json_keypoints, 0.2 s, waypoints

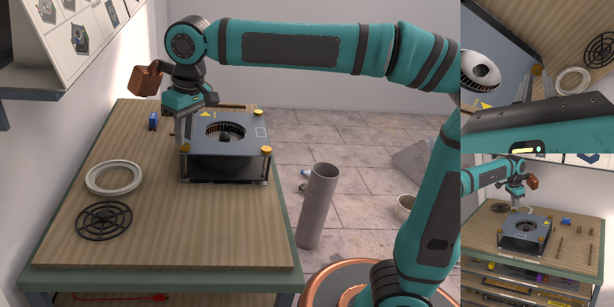R 663 -82 143, 6 1 -100, 52 85 4, 21. Camera 528 585 560, 3 -83 -56, -99 -8 7
{"arm": {"points": [655.8, -83.4, 262.9, 652.4, -99.7, 142.3, 673.7, -64.6, 144.0]}}

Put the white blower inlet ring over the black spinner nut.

{"arm": {"points": [654.2, -101.3, 263.6, 672.4, -113.8, 143.9, 696.0, -80.9, 151.1]}}
